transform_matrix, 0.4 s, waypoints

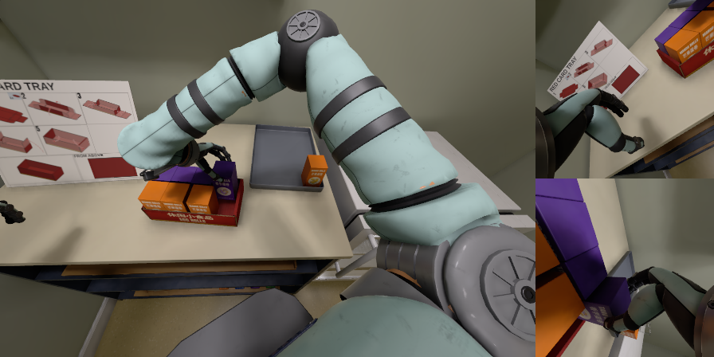R 473 -123 143, -31 -47 -82, 84 -55 0, 56, tips 13 5 105, 18 74 105, 3 74 105. L 477 290 162, 0 0 -100, -94 35 0, 49, tips 13 -9 104, 17 -71 105, 3 -70 105. Base. Head -30 43. Camera 135 -40 505, 53 -37 -76, -50 -86 7
right matrix: 0.452 0.837 -0.309 0.473 0.690 -0.548 -0.473 -0.123 -0.565 0.001 -0.825 0.143; gripper: 0.056; thumb: 0.013 0.005 0.105; index: 0.018 0.074 0.105; middle: 0.003 0.074 0.105
left matrix: -0.347 -0.938 -0.001 0.477 -0.938 0.347 -0.001 0.290 0.001 0.001 -1.000 0.162; gripper: 0.049; thumb: 0.013 -0.009 0.104; index: 0.017 -0.071 0.105; middle: 0.003 -0.070 0.105
base: 0.000 0.000 0.000
head: -0.527 0.748

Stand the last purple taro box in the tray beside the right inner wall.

right matrix: 0.443 0.843 -0.304 0.476 0.697 -0.537 -0.475 -0.125 -0.564 -0.002 -0.826 0.105; gripper: 0.041; thumb: 0.013 0.014 0.104; index: 0.018 0.069 0.105; middle: 0.003 0.071 0.105
left matrix: -0.355 -0.935 -0.002 0.477 -0.935 0.355 0.002 0.290 -0.002 0.002 -1.000 0.162; thumb: 0.012 -0.009 0.104; index: 0.017 -0.070 0.105
